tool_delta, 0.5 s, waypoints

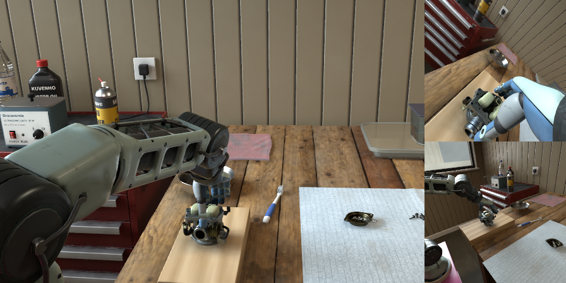R -31 460 905, 1 100 0, 14 0 99, 80, tips 13 -7 104, 17 85 106, 3 86 105, -10 86 102, -23 85 87. Camera 561, -2 33 94, 100 5 0

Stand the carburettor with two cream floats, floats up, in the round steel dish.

R499501501500500501465t500513500i500489500m500490500r500488500l500489504
